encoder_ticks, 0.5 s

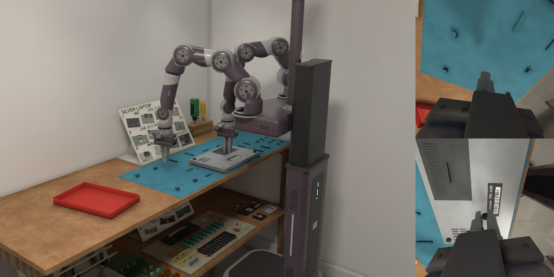R joints -45 24 61 85 -5 10 129, 277 22 68, 0 -2 -100, -98 -19 0, 14. L joints 27 42 28 96 0 13 -103, 389 359 89, 1 0 -100, -97 -25 -1, 0. Torso joints 808. Base. Camera -928 1764 785, 58 -76 -30, -80 -61 0
1537,2318,2746,3020,1992,2165,3513,14,2359,2526,2368,3140,2050,2198,874,0,808,0,0,2048

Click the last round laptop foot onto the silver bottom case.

1294,2465,2637,2849,1930,2370,3774,0,2358,2526,2368,3140,2050,2198,876,0,808,0,0,2048
